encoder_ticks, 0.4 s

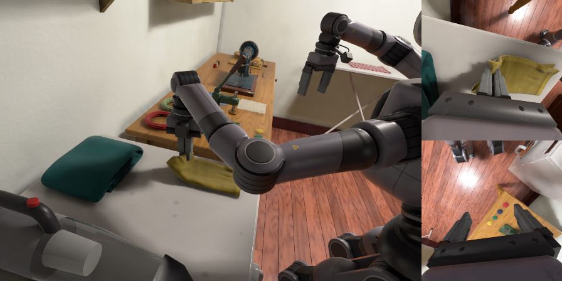R joints 112 -5 -84 71 -71 101 -101, 398 65 211, 0 0 -100, 0 100 0, 94. L joints 51 70 -36 80 78 -106 140, 418 526 46, -5 -6 -100, -68 -73 7, 8. Torso joints 318. Camera -130 840 463, 70 -51 -50, -52 -84 12
3318,1995,1096,2855,1242,3195,895,94,2625,2849,1641,2959,2937,837,3637,8,318

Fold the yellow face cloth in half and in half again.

3318,1995,1096,2855,1241,3195,895,94,2604,2943,1690,3168,3013,813,3780,6,318
